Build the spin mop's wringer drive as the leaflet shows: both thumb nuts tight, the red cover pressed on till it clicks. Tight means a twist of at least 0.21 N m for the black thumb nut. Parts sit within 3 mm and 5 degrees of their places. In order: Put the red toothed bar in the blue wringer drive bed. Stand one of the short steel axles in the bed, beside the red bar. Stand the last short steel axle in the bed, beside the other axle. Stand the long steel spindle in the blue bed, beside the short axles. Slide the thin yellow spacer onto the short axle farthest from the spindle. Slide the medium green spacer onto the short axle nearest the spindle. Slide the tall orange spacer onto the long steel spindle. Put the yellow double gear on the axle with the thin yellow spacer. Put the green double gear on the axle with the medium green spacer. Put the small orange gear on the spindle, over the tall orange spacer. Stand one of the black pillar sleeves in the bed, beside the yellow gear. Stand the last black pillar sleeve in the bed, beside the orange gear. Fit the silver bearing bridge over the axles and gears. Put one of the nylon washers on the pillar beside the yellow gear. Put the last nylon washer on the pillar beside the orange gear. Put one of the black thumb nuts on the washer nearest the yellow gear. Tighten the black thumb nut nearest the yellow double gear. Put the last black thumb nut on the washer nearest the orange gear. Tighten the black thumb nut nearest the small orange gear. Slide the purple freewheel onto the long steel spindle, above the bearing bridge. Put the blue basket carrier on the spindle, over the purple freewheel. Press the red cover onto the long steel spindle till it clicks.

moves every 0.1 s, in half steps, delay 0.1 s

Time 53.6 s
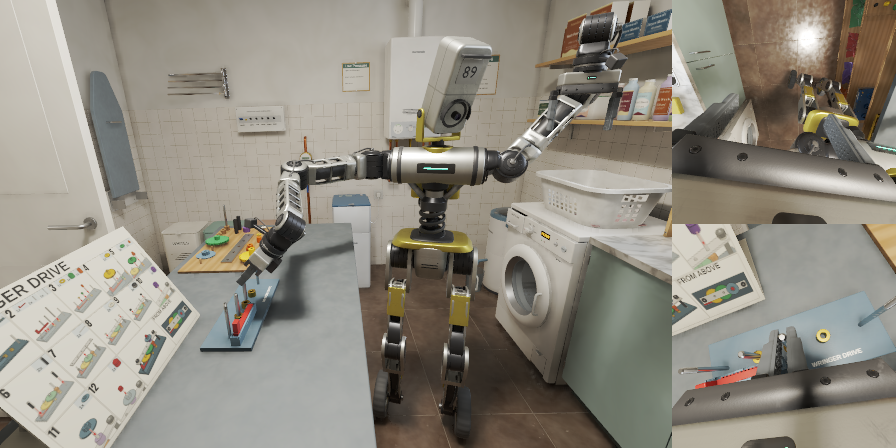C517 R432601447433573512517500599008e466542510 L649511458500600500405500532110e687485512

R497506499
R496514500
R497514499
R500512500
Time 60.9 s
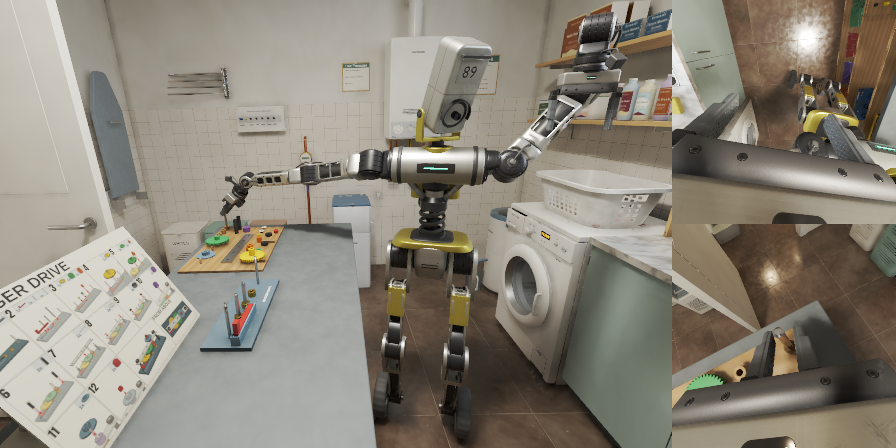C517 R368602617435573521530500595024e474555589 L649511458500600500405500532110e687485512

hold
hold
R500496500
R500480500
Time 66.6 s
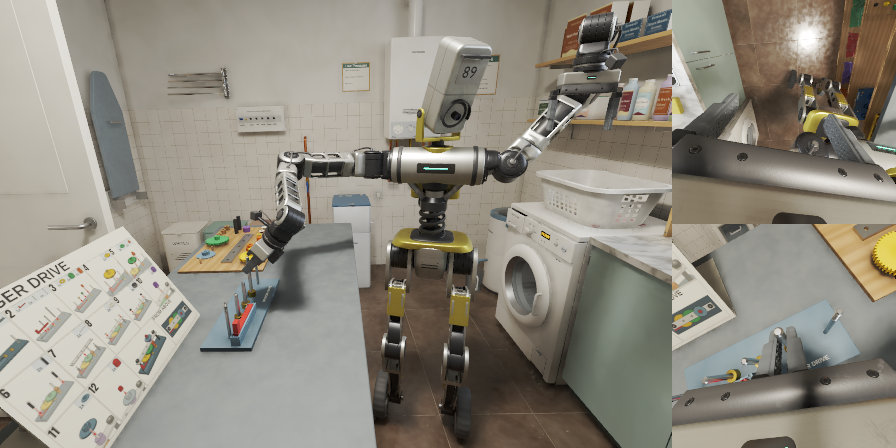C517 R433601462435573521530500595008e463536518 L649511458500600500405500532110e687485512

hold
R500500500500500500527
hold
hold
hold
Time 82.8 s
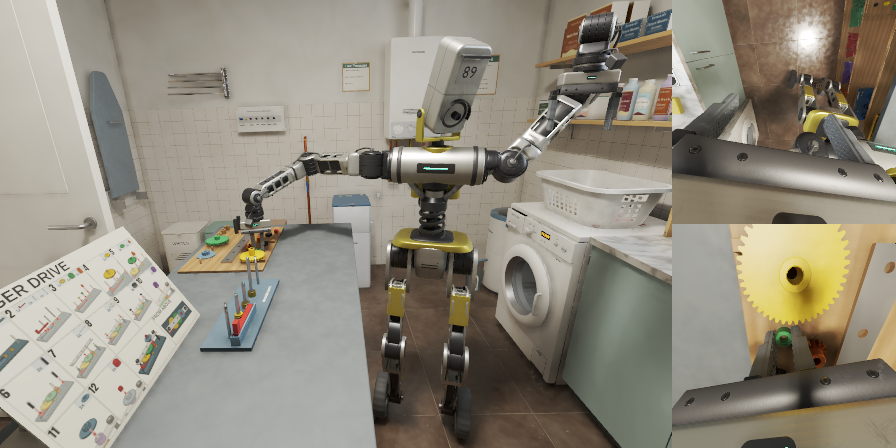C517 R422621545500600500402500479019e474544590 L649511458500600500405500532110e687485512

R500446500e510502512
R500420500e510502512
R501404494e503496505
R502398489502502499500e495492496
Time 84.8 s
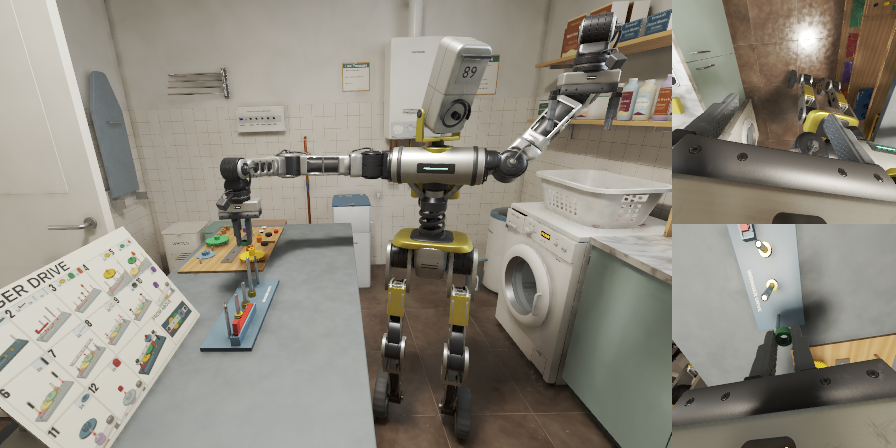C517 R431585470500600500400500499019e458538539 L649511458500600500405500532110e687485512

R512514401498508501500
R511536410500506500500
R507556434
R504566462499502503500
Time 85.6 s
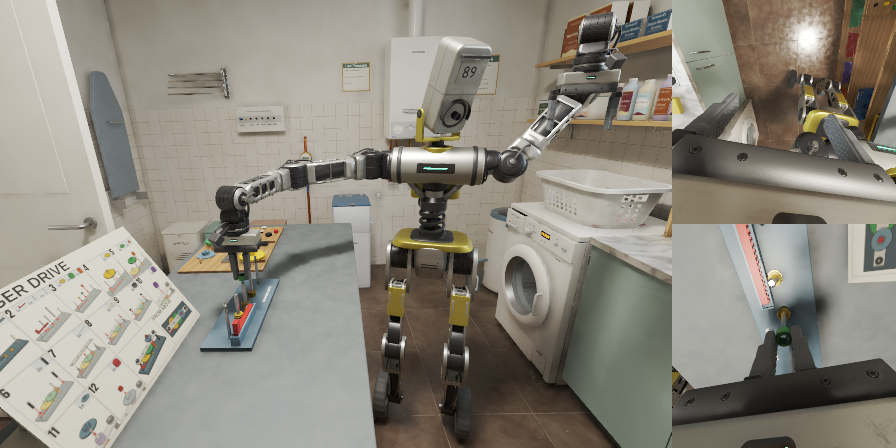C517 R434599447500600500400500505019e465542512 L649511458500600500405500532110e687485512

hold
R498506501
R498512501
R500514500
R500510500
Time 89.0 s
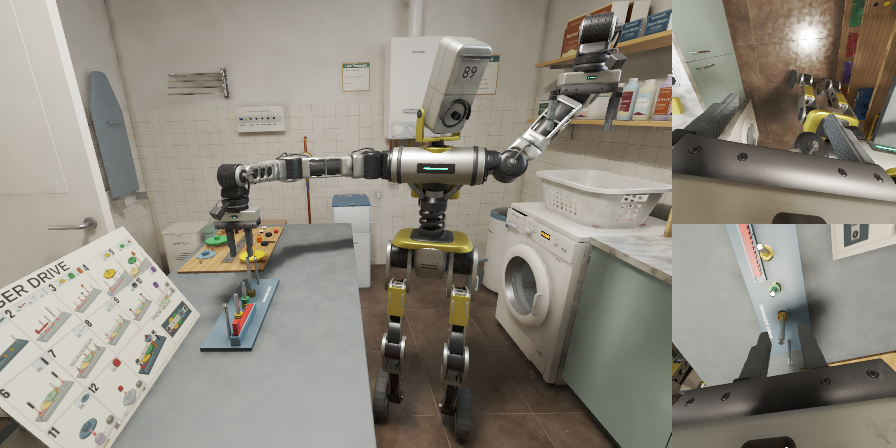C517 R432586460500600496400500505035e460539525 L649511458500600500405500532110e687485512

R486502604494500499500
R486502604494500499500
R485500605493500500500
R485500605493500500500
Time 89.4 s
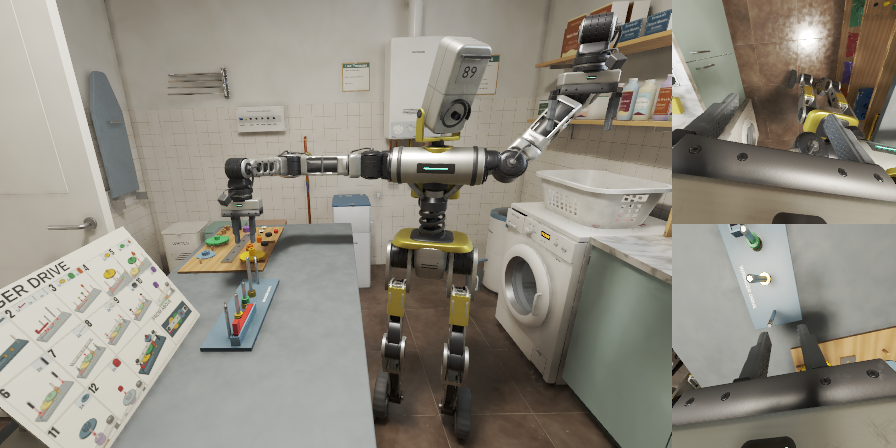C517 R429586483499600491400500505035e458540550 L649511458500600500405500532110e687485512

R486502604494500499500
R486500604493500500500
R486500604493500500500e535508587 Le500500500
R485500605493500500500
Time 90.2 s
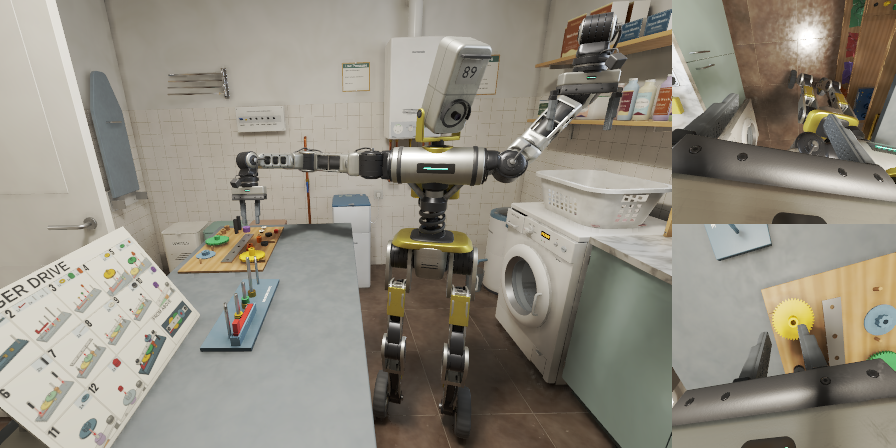C517 R423586528499598480400500505035e472541588 L649511458500600500405500532110e687485512

R485500605493500500500e541516545
R485500605493500500500
R486502604493500500500
R484510601494500502500
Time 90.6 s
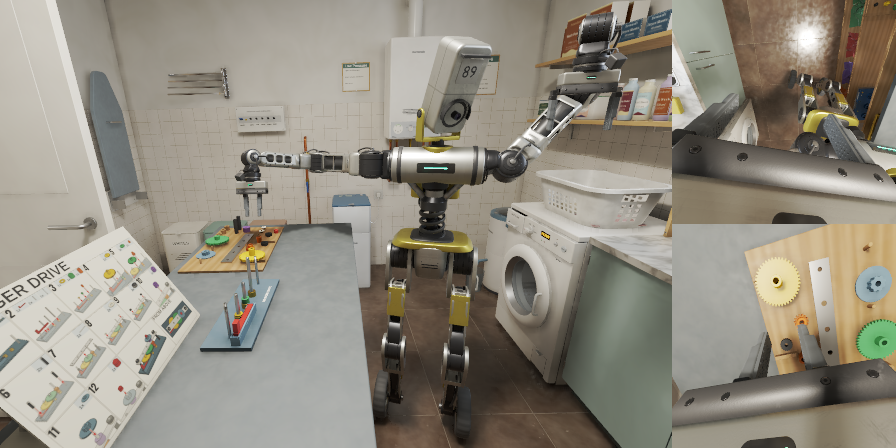C517 R420586551499597474400500505035e481544599 L649511458500600500405500532110e687485512

R480528594496500500500
R483554577496500500500e514520510
R490580554e510532505
R497588533500500500500e508532502
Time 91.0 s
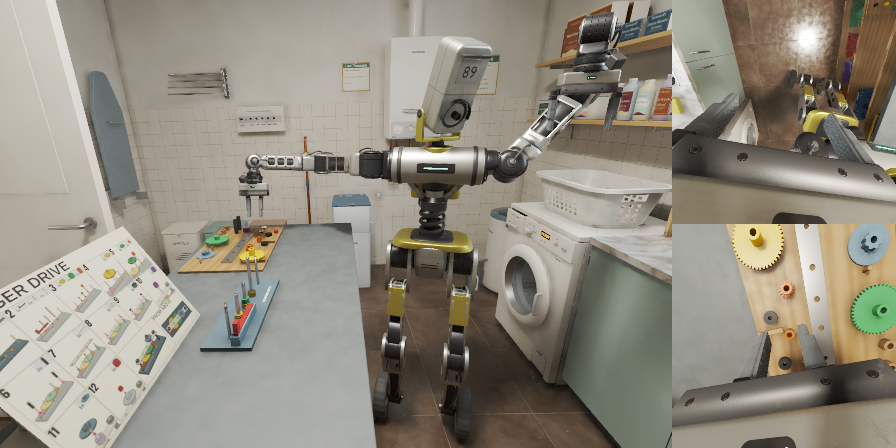C517 R417594569499595470400500504035e487546603 L649511458500600500405500532110e687485512

R501578513
R505554504
R503524501
hold
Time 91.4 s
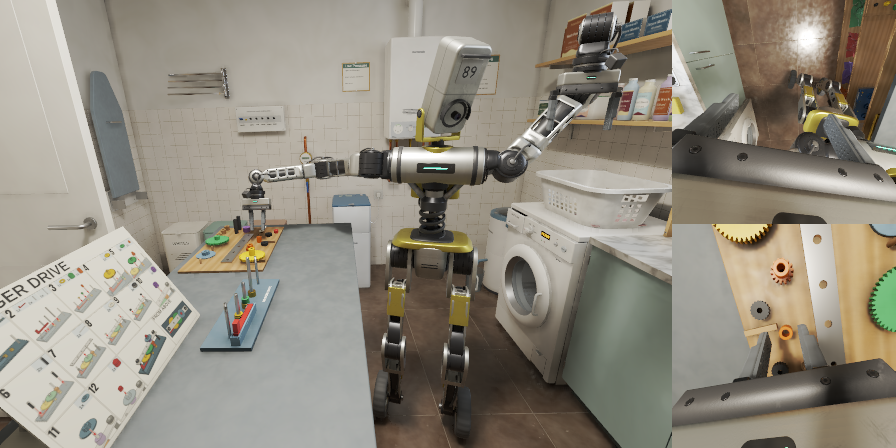C517 R417609572499595470400500504035e488552603 L649511458500600500405500532110e687485512

hold
R500516500
R500532500
R500534500
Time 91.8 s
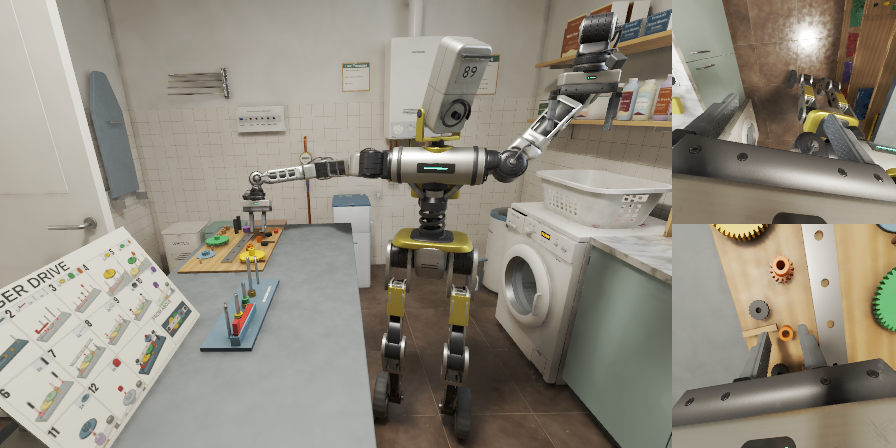C517 R417611572499596471400500504035e488552603 L649511458500600500405500532110e687485512

R500528500
R500518500
R500510500
hold
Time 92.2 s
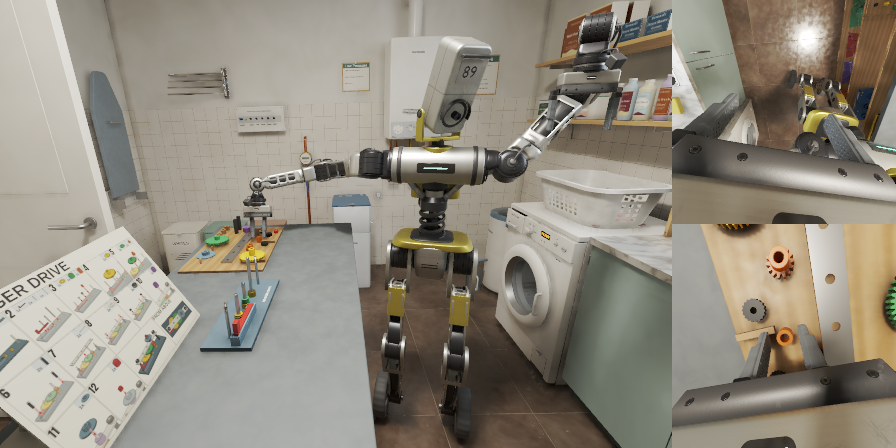C517 R417617572499596470400500504035e488554603 L649511458500600500405500532110e687485512

hold
hold
R500500500500500500465
hold
hold
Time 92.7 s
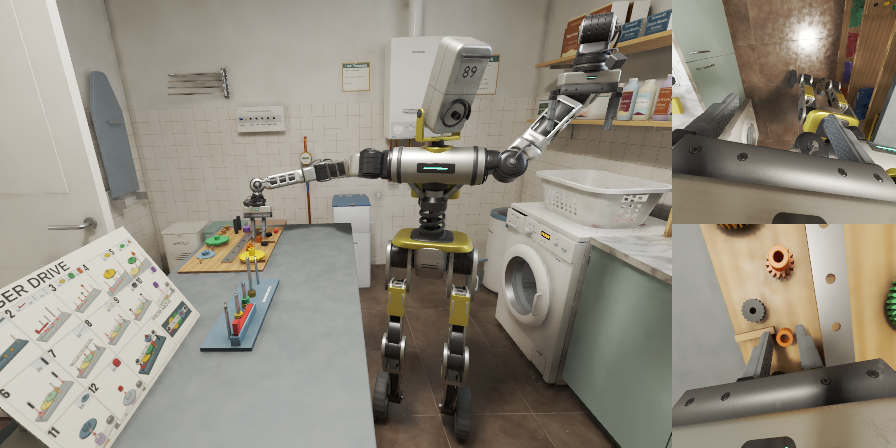C517 R417617572499596470400500504019e488554603 L649511458500600500405500532110e687485512

hold
R500490500
R500470500e502496503
R498442497e499488503
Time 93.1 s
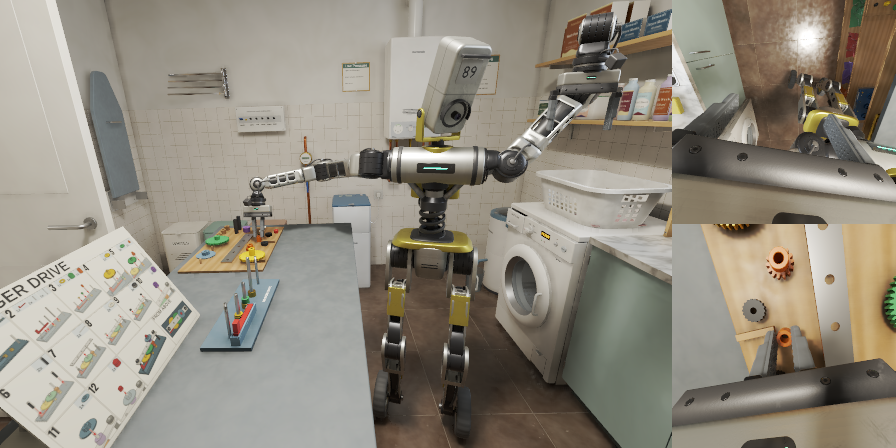C517 R417615572499596470400500504019e488554603 L649511458500600500405500532110e687485512

R495414492
R497402473
R505408449
R514422426e485482491
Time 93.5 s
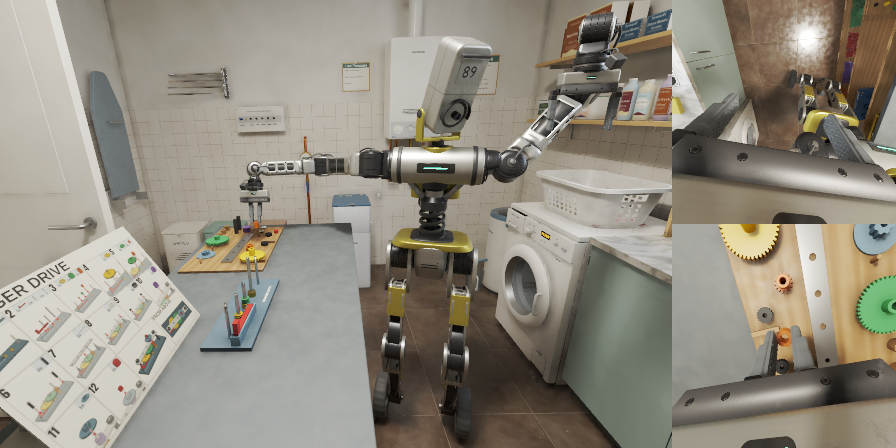C517 R416597568498596471400500505018e487549603 L649511458500600500405500532110e687485512

R521440410
R522454402
R521466396
R519474393e465492468
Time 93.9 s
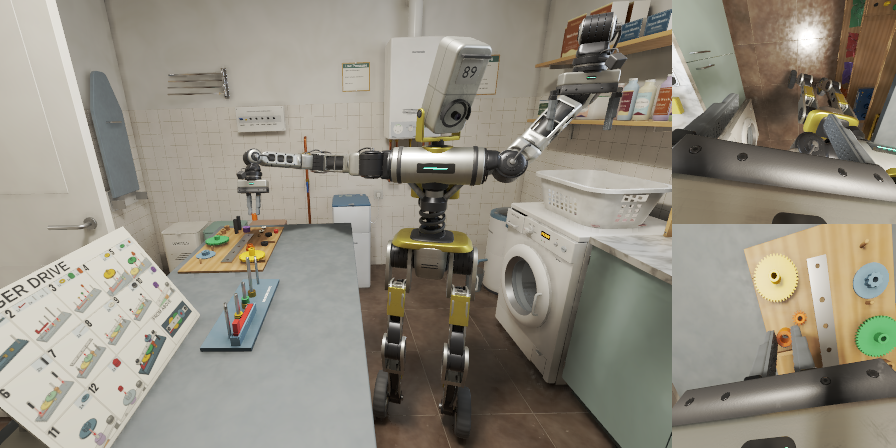C517 R421585549498596471400500504019e484545601 L649511458500600500405500532110e687485512

R518482391e459498460
R516488389
R516494389
R519496390
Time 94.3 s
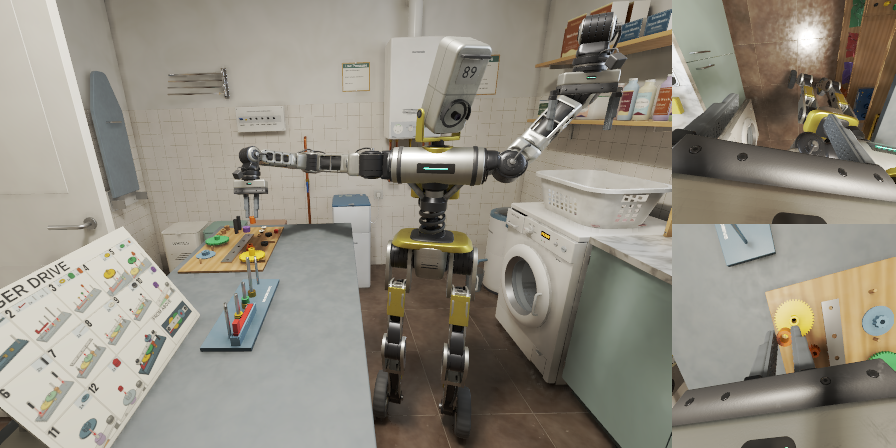C517 R424581525499596471400500504019e475543593 L649511458500600500405500532110e687485512

R519498390
R516500389
R516500389
R519502390
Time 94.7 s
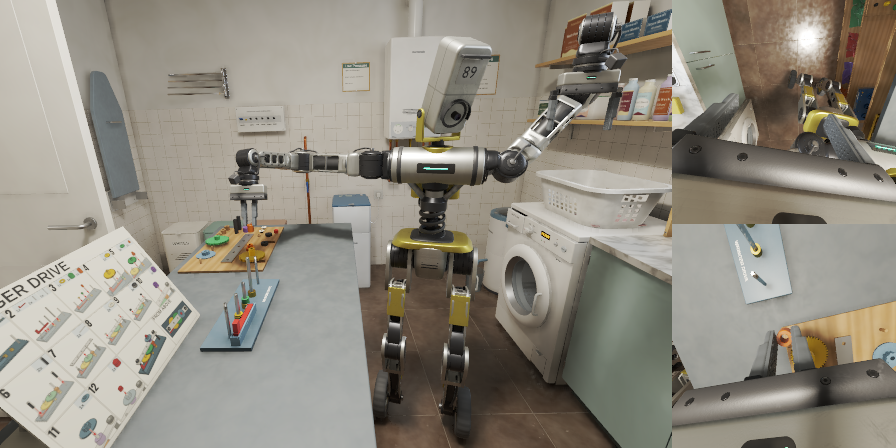C517 R428581501499596471400500504018e467541580 L649511458500600500405500532110e687485512

R519502390
R516502389
R516502389
R516504396e487492413 Le501500502
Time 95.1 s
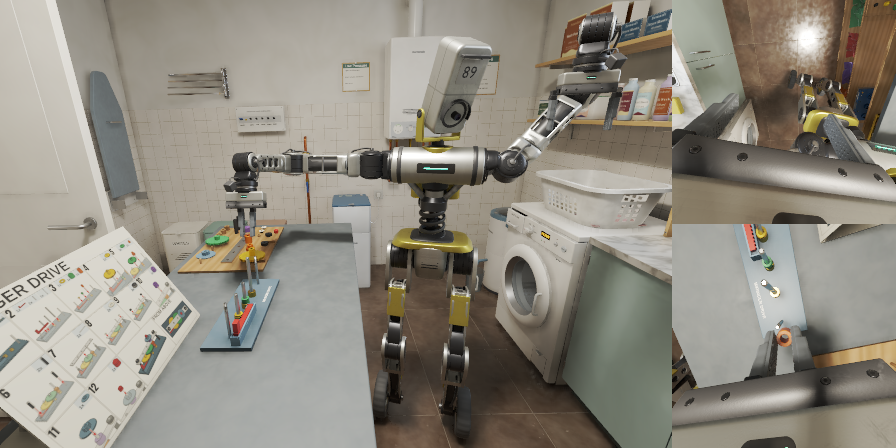C517 R432582477499596471400500504018e460540562 L649511458500600500405500532110e687485512

R514508412
R510506439
R504506473
hold
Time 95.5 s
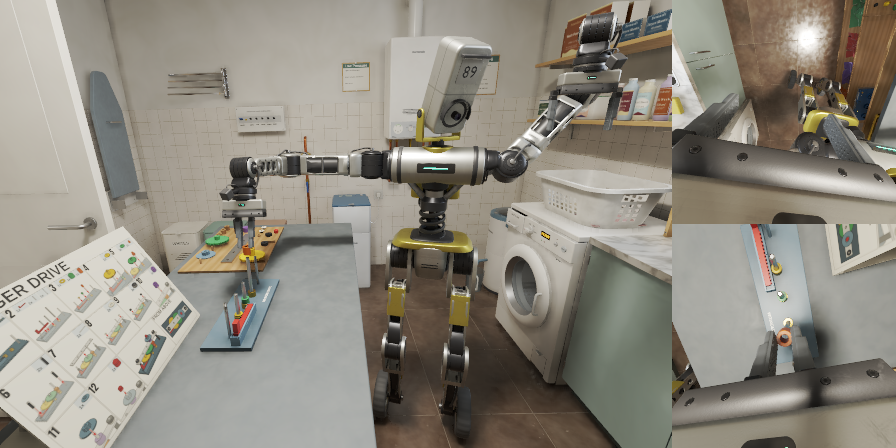C517 R435583461499596471400500504018e458538545 L649511458500600500405500532110e687485512

hold
hold
R500506500
R501514502
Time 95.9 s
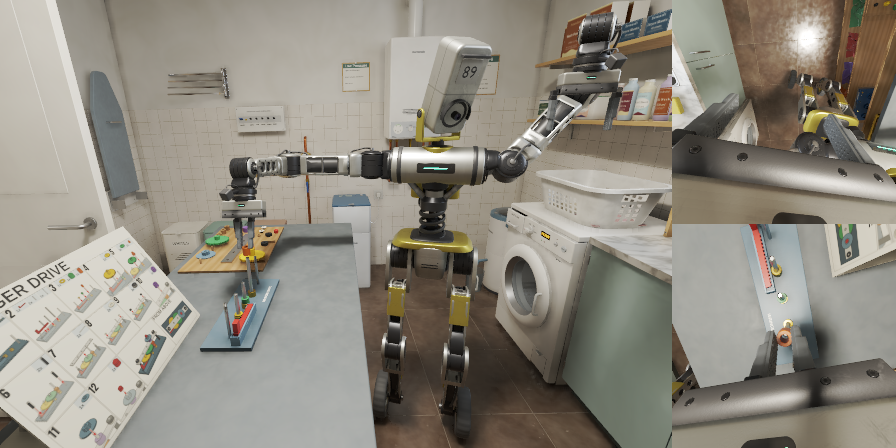C517 R434583461499596470400500504018e458538545 L649511458500600500405500532110e687485512

R501514502
R500510500
R500510500
R500510500
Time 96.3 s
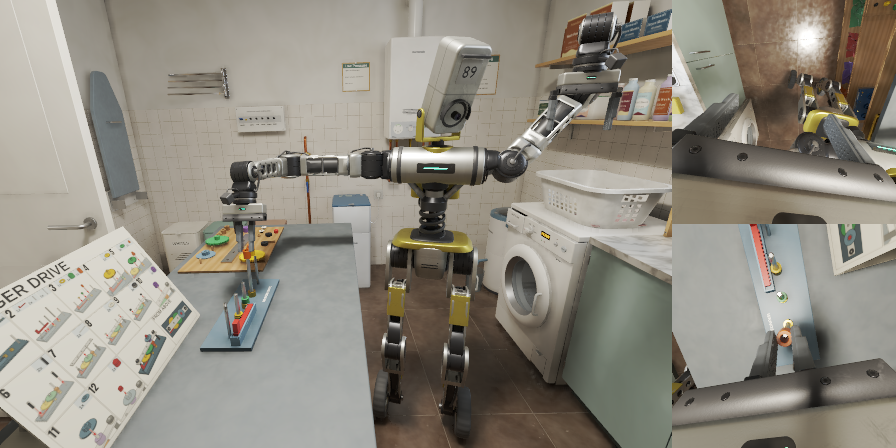C517 R435586461499596471400500504018e458539545 L649511458500600500405500532110e687485512

R500506500
hold
hold
R500530500
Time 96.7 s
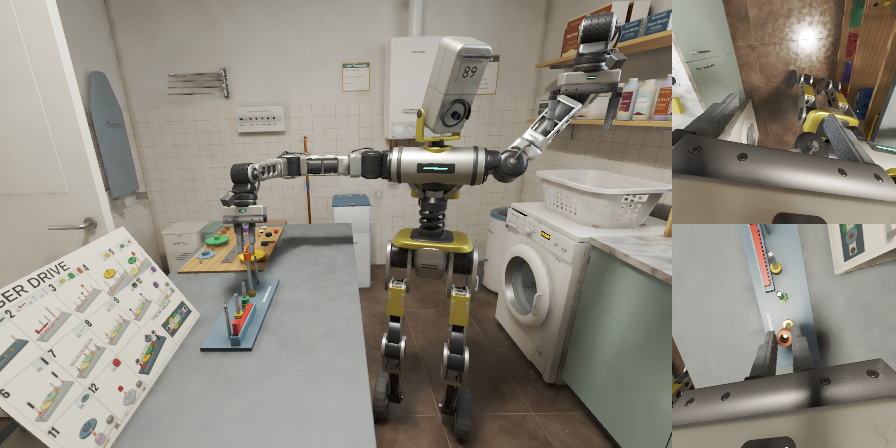C517 R435587461499596470400500504018e458539545 L649511458500600500405500532110e687485512

R500560500
R500572500
R500570500
R500570500
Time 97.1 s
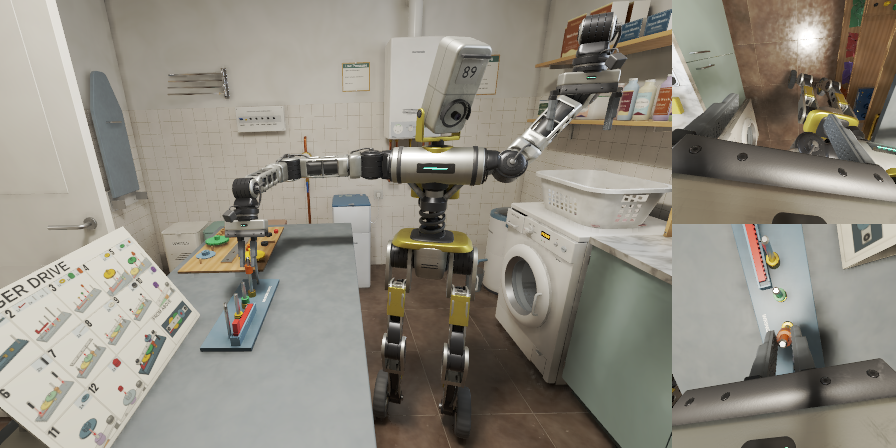C517 R435599461499596471400500504018e458541545 L649511458500600500405500532110e687485512

R500566500
R500546500
R500522500
hold
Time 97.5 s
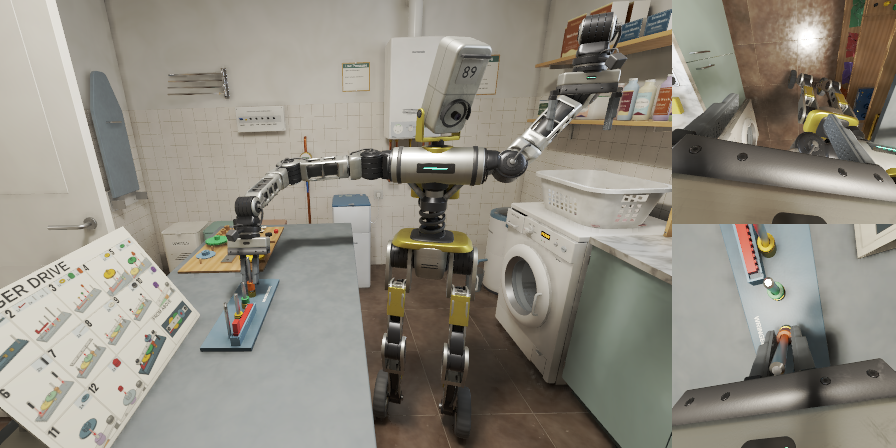C517 R435611461499596471400500504018e458544544 L649511458500600500405500532110e687485512

hold
hold
R500498500500500500518
hold
hold
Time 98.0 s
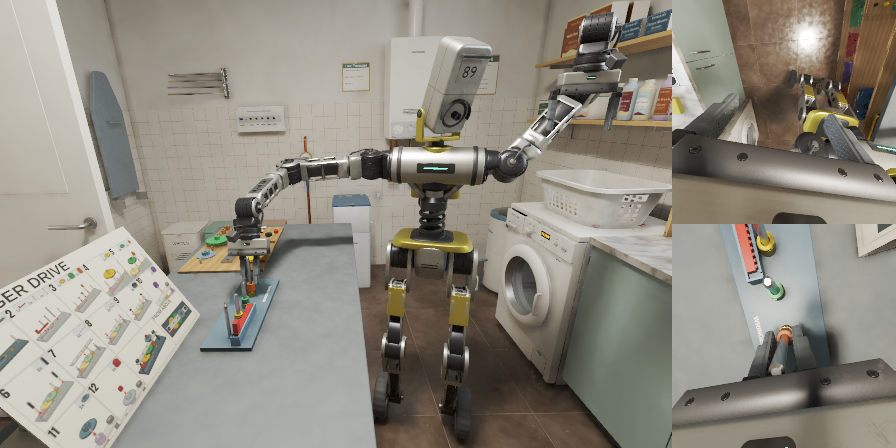C517 R435611461499596471400500504036e458545544 L649511458500600500405500532110e687485512

hold
R500476500
R500436500
R500404500
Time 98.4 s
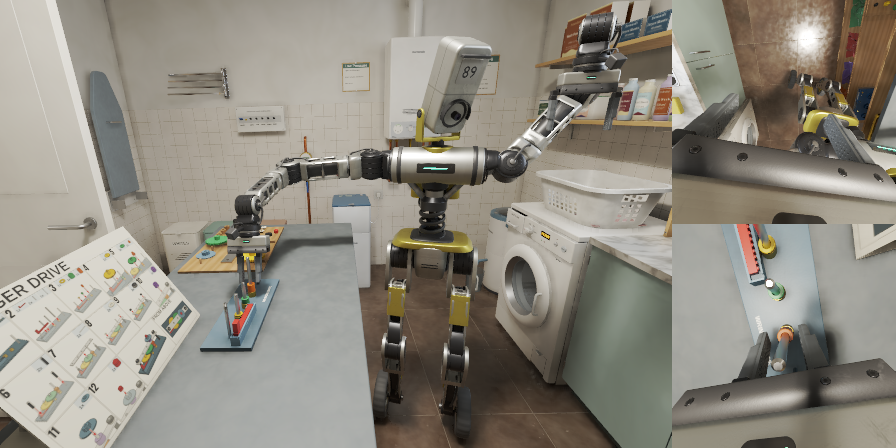C517 R435607461499596470400500504036e458544544 L649511458500600500405500532110e687485512

R500396500
R495418522
R485460562
R479490592
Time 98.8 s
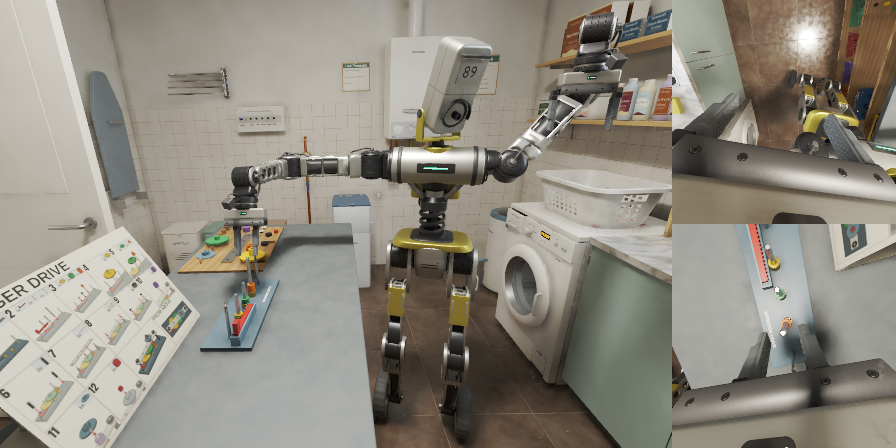C517 R434588464498595470400500504036e458540547 L649511458500600500405500532110e687485512

R476500603
R478500602
R477500601
R477502601e526504574
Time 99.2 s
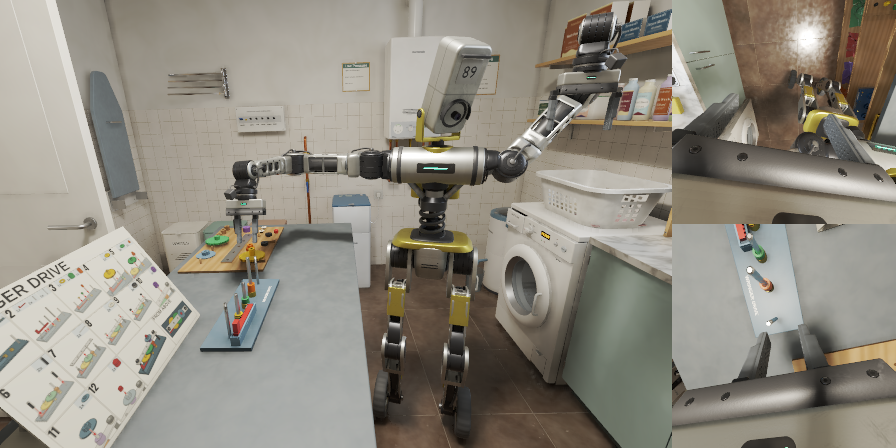C517 R429588486498595470400500504036e460540565 L649511458500600500405500532110e687485512

R478504602e528508570 Le497504499
R478508602e531506566
R476514599e534504559 Le500496500
R478528595
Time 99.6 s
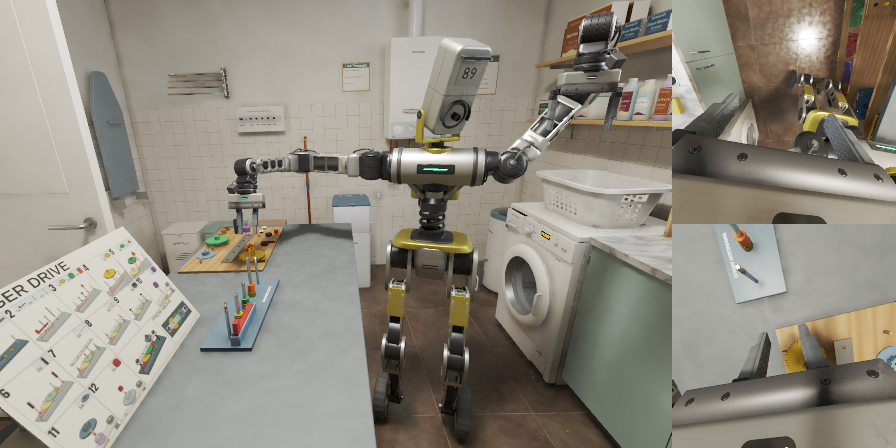C517 R424589508499595470400500504036e467541580 L649511458500600500405500532110e687485512

R479542590
R483554573
R491562544
R495550522
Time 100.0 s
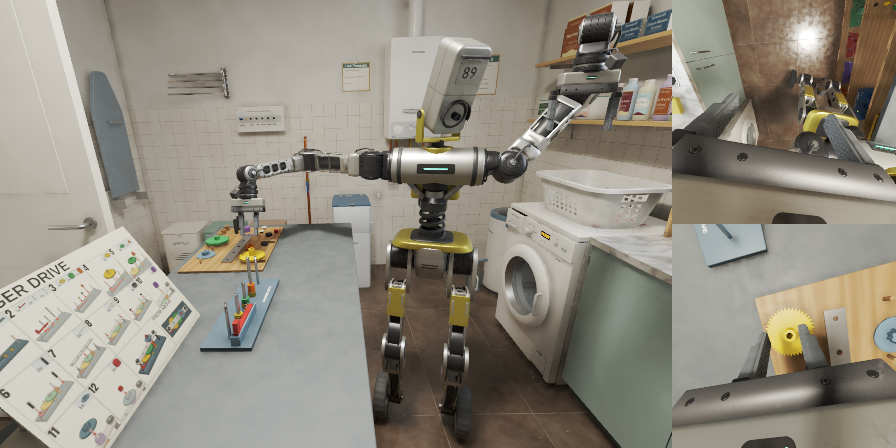C517 R420599525499595470400500504036e473541590 L649511458500600500405500532110e687485512

R497524507
hold
hold
hold
hold
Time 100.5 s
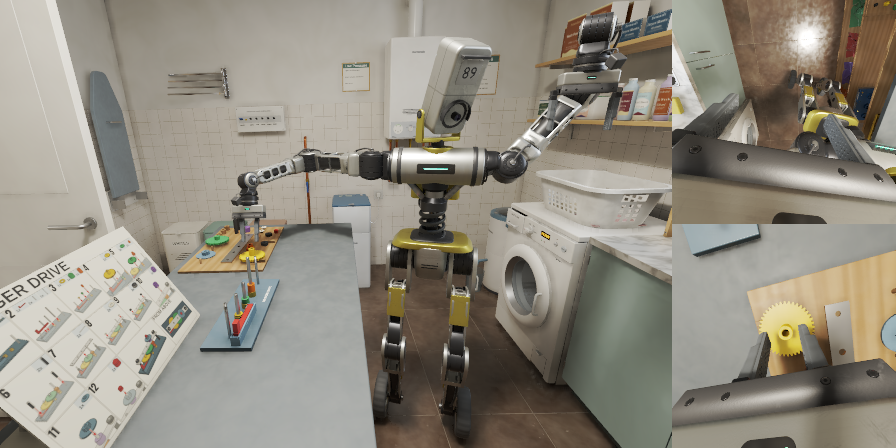C517 R420603527499596471400500504036e474541591 L649511458500600500405500532110e687485512

hold
R502500499
hold
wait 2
R500524500e499510498 Le500498500
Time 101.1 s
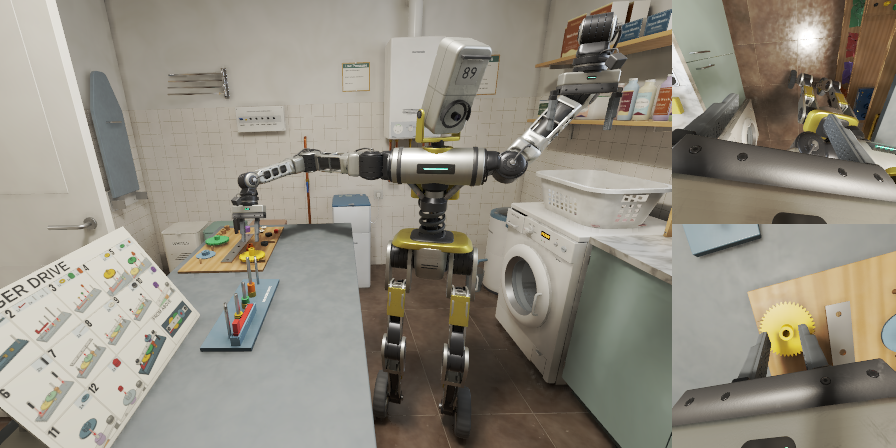C517 R420603526499596471400500504036e474541591 L649511458500600500405500532110e687485512

R500548500
R499550498
R498540501
R501526502
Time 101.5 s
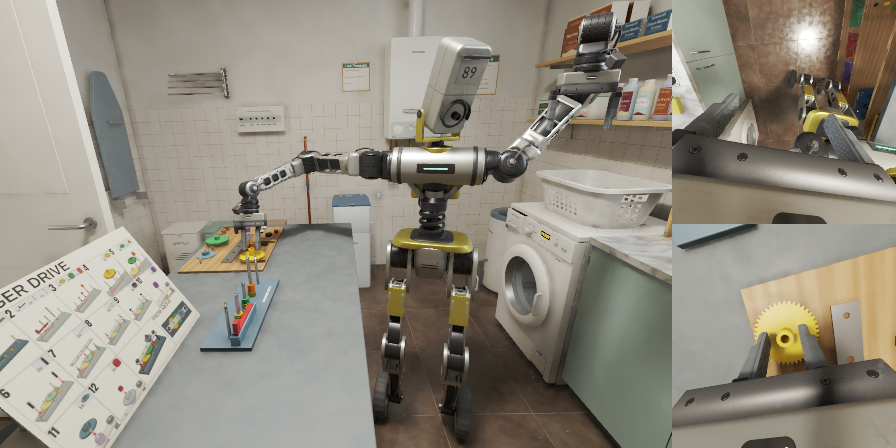C517 R420612526499596471400500504036e473542590 L649511458500600500405500532110e687485512

R501516502
hold
hold
hold
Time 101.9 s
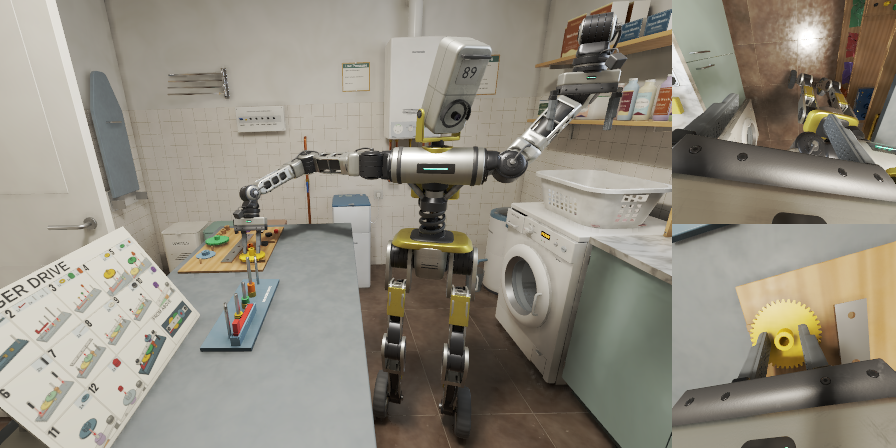C517 R420615527499596471400500504036e472542589 L649511458500600500405500532110e687485512

R499500498500500500463
hold
R500500500
hold
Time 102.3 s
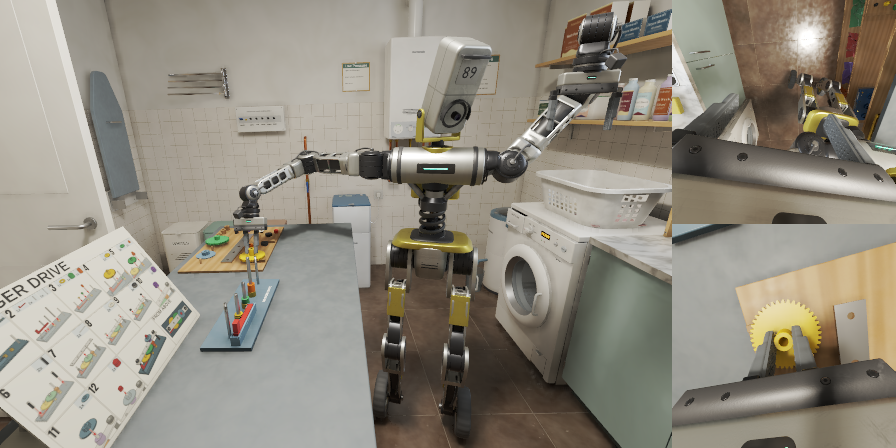C517 R420615526499596470400500504021e472542589 L649511458500600500405500532110e687485512

R500490500
R500470500
R501444497
R502418496e505498508
R503402486e502500503
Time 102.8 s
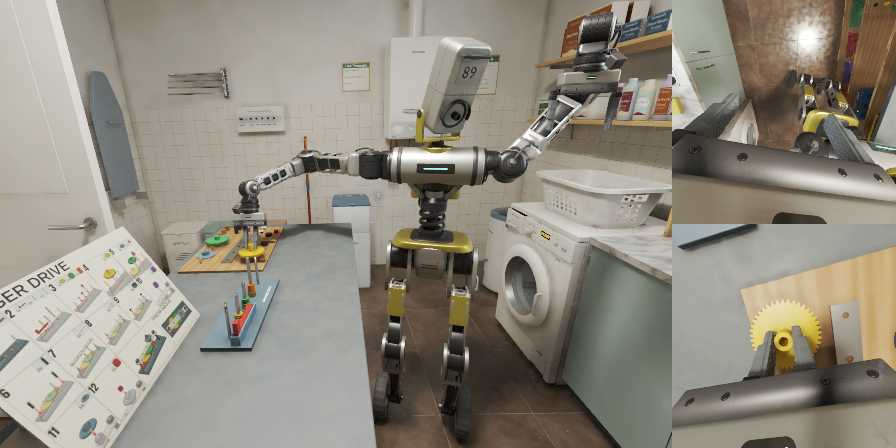C517 R420609526499596470400500504021e473542590 L649511458500600500405500532110e687485512

R503398472
R506408451
R510424431
R511442414
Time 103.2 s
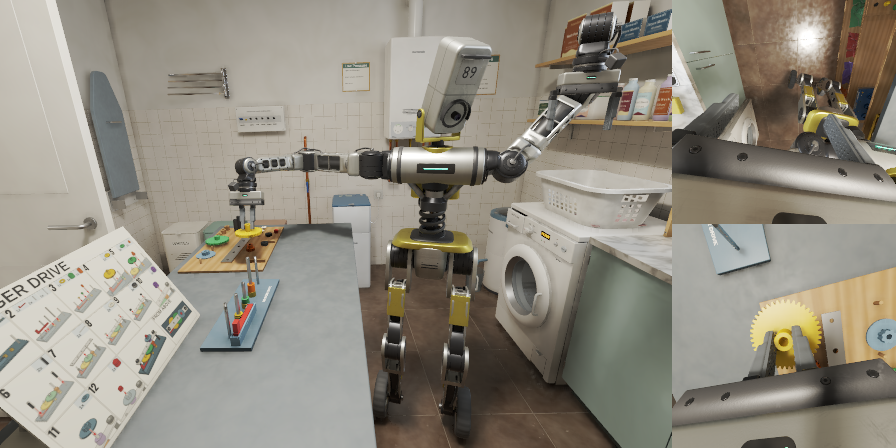C517 R421588520499596470400500504021e472541588 L649511458500600500405500532110e687485512

R513462403
R515480398
R514492393
R516498392
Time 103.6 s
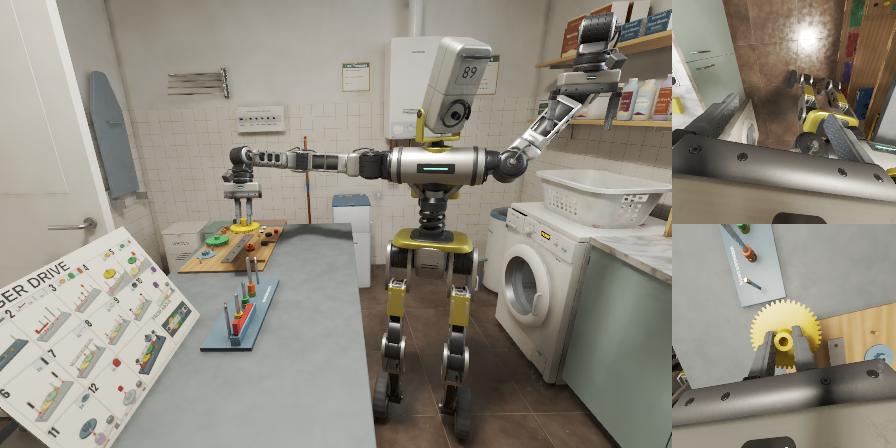C517 R424579500499596471400500504021e464540575 L649511458500600500405500532110e687485512

R516498392
R514498393
R514500393e486494412 Le502500499
R515500395
